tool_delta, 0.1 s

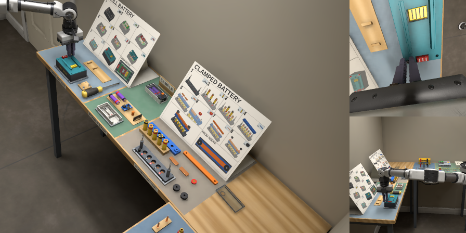R -330 1046 1438, 0 100 0, -73 0 -68, 8. Base. Camera 1111, 12 69 72, 99 -17 0

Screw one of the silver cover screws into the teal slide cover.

R500500500500500504492 B500500500
